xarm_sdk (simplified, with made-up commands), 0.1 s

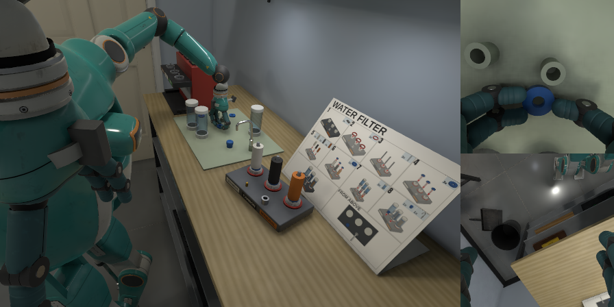R 260 -319 350, 0 0 -100, 0 100 0, 126, tips 0 -75 146, 12 74 147, -12 74 147. L 339 557 14, 1 0 -100, 61 -80 0, 23, tips 0 22 130, 12 -18 131, -12 -16 130. Base. Camera 398 -478 571, -1 83 -56, 100 4 5
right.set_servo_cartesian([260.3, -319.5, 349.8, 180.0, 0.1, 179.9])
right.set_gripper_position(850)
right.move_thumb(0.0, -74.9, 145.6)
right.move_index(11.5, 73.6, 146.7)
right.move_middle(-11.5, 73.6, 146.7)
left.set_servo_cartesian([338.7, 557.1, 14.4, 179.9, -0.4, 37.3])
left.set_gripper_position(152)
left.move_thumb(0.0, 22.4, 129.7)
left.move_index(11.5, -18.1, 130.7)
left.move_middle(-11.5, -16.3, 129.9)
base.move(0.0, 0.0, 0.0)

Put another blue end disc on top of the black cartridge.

left.set_servo_cartesian([338.8, 557.1, 18.0, 179.9, -0.4, 37.3])
left.set_gripper_position(54)
left.move_thumb(0.0, 17.4, 127.4)
left.move_index(11.5, -13.3, 129.3)
left.move_middle(-11.5, -13.7, 128.9)
